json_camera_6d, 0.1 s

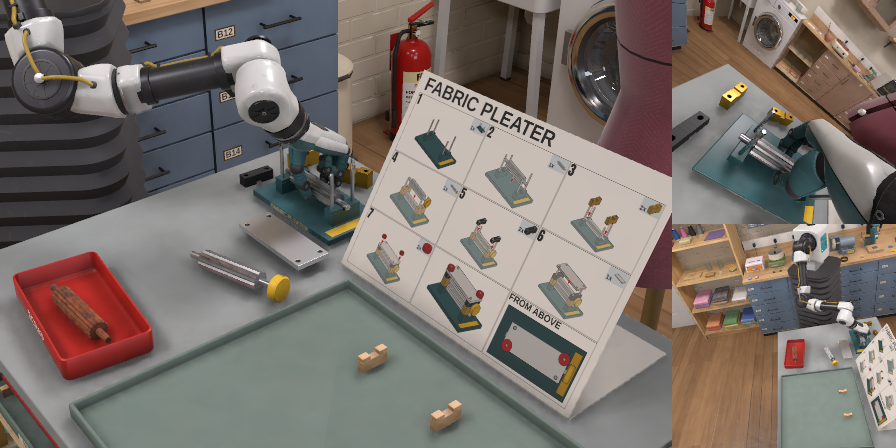R -31 -57 1522, 0 85 52, 78 -33 53, 20, tips 16 30 124, 24 65 125, 7 65 125, -10 43 56, -22 42 51. Base. Camera 786, 0 -85 -52
{"arm": {"position": [-0.031, -0.057, 1.522], "rotation": [-0.629, -0.404, 0.664, 0.777, -0.332, 0.535], "gripper": 0.020, "thumb": [0.016, 0.030, 0.124], "index": [0.024, 0.065, 0.125], "middle": [0.007, 0.065, 0.125], "ring": [-0.010, 0.043, 0.056], "little": [-0.022, 0.042, 0.051]}, "base": [0.000, 0.000, 0.000]}

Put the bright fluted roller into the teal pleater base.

{"arm": {"position": [-0.031, -0.055, 1.523], "rotation": [-0.629, -0.406, 0.663, 0.777, -0.331, 0.535], "gripper": 0.005, "thumb": [0.016, 0.044, 0.120], "index": [0.023, 0.058, 0.123], "middle": [0.006, 0.058, 0.122], "ring": [-0.010, 0.043, 0.055], "little": [-0.022, 0.042, 0.051]}, "base": [0.000, 0.000, 0.000]}
